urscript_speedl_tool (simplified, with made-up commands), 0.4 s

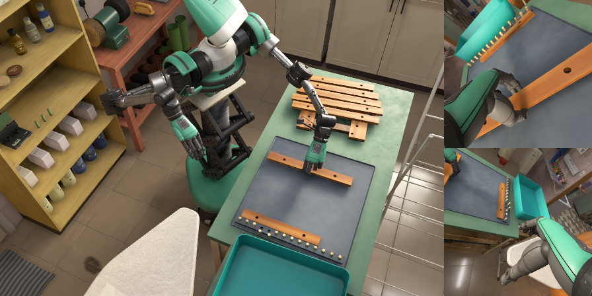R -182 1177 987, 0 100 0, 66 0 -75, 96, tips 15 -12 123, 21 106 124, 4 106 125, -12 107 122, -28 104 102. L 290 1420 1041, -1 100 0, 43 1 90, 35, tips 15 -22 124, 23 -72 125, 7 -72 125, -10 -40 64, -21 -39 58. Base. Camera 1449, -5 77 63, 100 6 0

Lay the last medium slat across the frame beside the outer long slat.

right: speedl(in_tool([0.000, 0.000, 0.000, 0.00, 0.00, 0.00]), a=5)
right: rq_move(0)
right: set_thumb([0.000, 0.000, 0.000])
right: set_index([0.000, 0.000, 0.000])
right: set_middle([0.000, 0.000, 0.000])
right: set_ring([0.000, 0.000, 0.000])
right: set_little([0.000, 0.000, 0.000])
left: speedl(in_tool([-0.001, -0.001, -0.095, 0.00, 0.00, 0.00]), a=5)
left: rq_move(201)
left: set_thumb([0.000, 0.000, 0.000])
left: set_index([-0.001, 0.004, 0.001])
left: set_middle([-0.001, 0.003, 0.001])
left: set_ring([0.000, 0.000, -0.010])
left: set_little([0.001, 0.000, -0.008])
set_base([0.000, 0.000, 0.000])
